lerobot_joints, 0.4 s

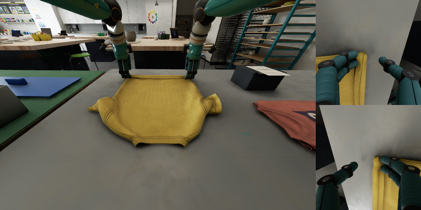R joints 97 37 -84 53 77 -59 -136, 720 -150 32, 40 -1 -92, -92 1 -40, 48, tips 0 -32 145, 12 33 147, -12 34 146. L joints 98 37 -85 53 -101 57 42, 721 148 33, 40 -1 -92, 92 -1 40, 44, tips 0 31 146, 12 -30 147, -12 -31 146. Torso joints 441. Base. Head 0 35. Camera 192 0 197, 82 0 -57, 0 -100 0
{"right_j1.pos": 97.2, "right_j2.pos": 36.6, "right_j3.pos": -83.5, "right_j4.pos": 53.5, "right_j5.pos": 77.0, "right_j6.pos": -58.9, "right_j7.pos": -136.1, "right_grip.pos": 38, "right_thumb_x.pos": 0.0, "right_thumb_y.pos": -31.5, "right_thumb_z.pos": 145.3, "right_index_x.pos": 11.5, "right_index_y.pos": 32.8, "right_index_z.pos": 146.6, "right_middle_x.pos": -11.5, "right_middle_y.pos": 33.7, "right_middle_z.pos": 146.5, "left_j1.pos": 97.8, "left_j2.pos": 36.8, "left_j3.pos": -85.1, "left_j4.pos": 53.3, "left_j5.pos": -101.3, "left_j6.pos": 57.5, "left_j7.pos": 42.5, "left_grip.pos": 35, "left_thumb_x.pos": 0.0, "left_thumb_y.pos": 31.2, "left_thumb_z.pos": 145.5, "left_index_x.pos": 11.5, "left_index_y.pos": -30.2, "left_index_z.pos": 146.7, "left_middle_x.pos": -11.5, "left_middle_y.pos": -30.5, "left_middle_z.pos": 146.4, "t1.pos": 441.2, "forward.pos": 0.0, "left.pos": 0.0, "turn_left.pos": 0.0, "pan.pos": 0.0, "tilt.pos": 35.0}

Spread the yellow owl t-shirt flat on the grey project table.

{"right_j1.pos": 97.0, "right_j2.pos": 36.5, "right_j3.pos": -83.6, "right_j4.pos": 53.2, "right_j5.pos": 76.6, "right_j6.pos": -58.3, "right_j7.pos": -136.0, "right_grip.pos": 36, "right_thumb_x.pos": 0.0, "right_thumb_y.pos": -32.1, "right_thumb_z.pos": 145.5, "right_index_x.pos": 11.5, "right_index_y.pos": 30.4, "right_index_z.pos": 146.6, "right_middle_x.pos": -11.5, "right_middle_y.pos": 32.1, "right_middle_z.pos": 147.6, "left_j1.pos": 97.9, "left_j2.pos": 36.7, "left_j3.pos": -85.1, "left_j4.pos": 53.0, "left_j5.pos": -101.4, "left_j6.pos": 57.3, "left_j7.pos": 42.3, "left_grip.pos": 35, "left_thumb_x.pos": 0.0, "left_thumb_y.pos": 31.4, "left_thumb_z.pos": 145.5, "left_index_x.pos": 11.5, "left_index_y.pos": -30.4, "left_index_z.pos": 147.0, "left_middle_x.pos": -11.5, "left_middle_y.pos": -30.1, "left_middle_z.pos": 146.4, "t1.pos": 441.1, "forward.pos": 0.0, "left.pos": -0.1, "turn_left.pos": 0.0, "pan.pos": 0.1, "tilt.pos": 35.0}
